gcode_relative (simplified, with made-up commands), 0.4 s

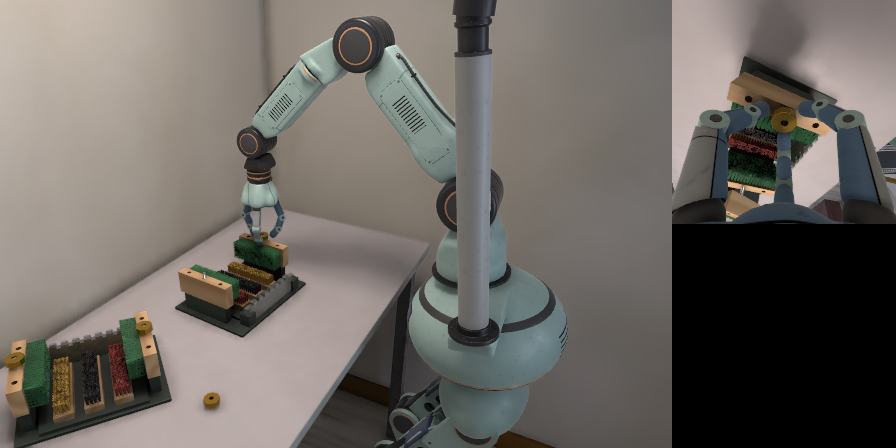R 482 17 125, 0 0 -100, -99 16 0, 38, tips 0 -27 146, 24 13 147, -23 14 146. Base. Camera -184 966 714, 39 -81 -44, -90 -44 2

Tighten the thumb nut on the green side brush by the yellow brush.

G91 G1 X0.0 Y0.1 Z1.6 A0.0 B0.0 C-3.2 S24.7
M100 (thumb) 0.0 3.9 0.0
M100 (index) -3.5 -1.9 0.0
M100 (middle) 2.4 -1.3 0.1
